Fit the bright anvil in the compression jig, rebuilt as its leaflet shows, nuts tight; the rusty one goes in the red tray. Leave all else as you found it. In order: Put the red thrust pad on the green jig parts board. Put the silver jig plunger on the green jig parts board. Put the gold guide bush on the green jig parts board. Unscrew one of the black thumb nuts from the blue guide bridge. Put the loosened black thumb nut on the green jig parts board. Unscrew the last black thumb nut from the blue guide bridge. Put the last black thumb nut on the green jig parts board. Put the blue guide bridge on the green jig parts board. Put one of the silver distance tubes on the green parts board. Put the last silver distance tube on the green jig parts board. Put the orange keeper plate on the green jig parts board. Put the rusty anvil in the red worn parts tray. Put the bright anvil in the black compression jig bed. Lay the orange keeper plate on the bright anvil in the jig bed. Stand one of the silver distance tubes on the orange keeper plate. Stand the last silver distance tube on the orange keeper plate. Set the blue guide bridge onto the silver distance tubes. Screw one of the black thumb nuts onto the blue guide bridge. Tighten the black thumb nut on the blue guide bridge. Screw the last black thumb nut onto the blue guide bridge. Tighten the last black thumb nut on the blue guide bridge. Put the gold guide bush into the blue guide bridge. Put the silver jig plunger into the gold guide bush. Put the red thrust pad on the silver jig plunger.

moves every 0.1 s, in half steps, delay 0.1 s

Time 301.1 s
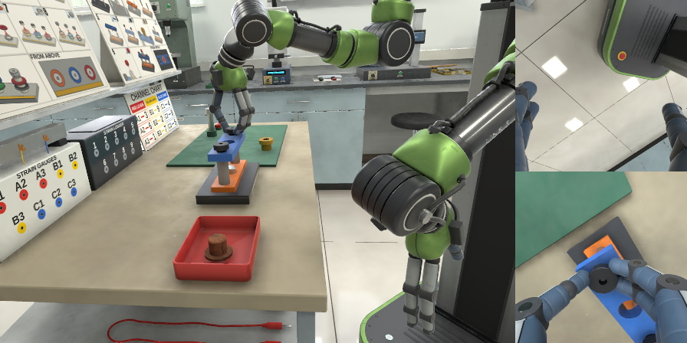C520 R484546451500600500580500440020t500481645i512516646m488521646e578505472 L567591360529595510568472568126t500575645i512426647m488426647e603491366

hold
hold
R500496496498506501500t500523490i500485494m500480493
R500496496498510501500t500508497i500495498m500493498
R500496496500510500500t500499500i500501500m500501500
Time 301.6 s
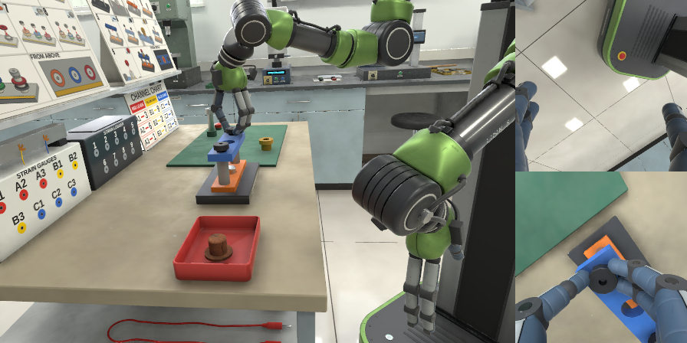C520 R484546451500600500577500436021t500480645i512516646m488521646e577505471 L567591360529595510568472568126t500575645i512426647m488426647e603491366

R500496496500506500500t500498500i500502500m500502500
R500496496500498500500t500497500i500503500m500503500
R500492496498492501500t500497500i500504500m500504500
R501482497t500488500i500515500m500511500
R505470504t500482500i500521500m500513500
